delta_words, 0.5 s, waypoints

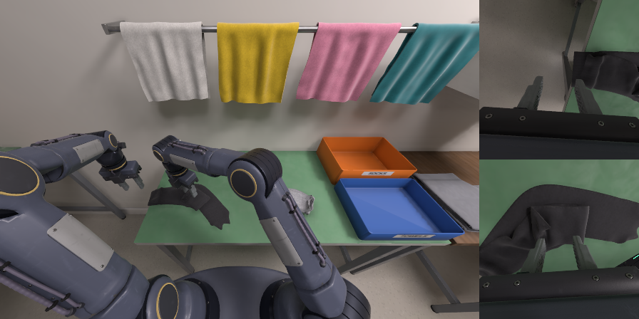R -202 555 366, 10 99 -5, 85 -11 -51, 41. L -426 533 377, 0 100 0, 99 0 14, 48. Base. Head 0 45. Camera 622, 0 71 70, 100 0 0

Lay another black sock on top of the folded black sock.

R right 137 down 8 near 88 tipaway 3 cw 12 tipleft 5 open 3 L near 1 B500500500
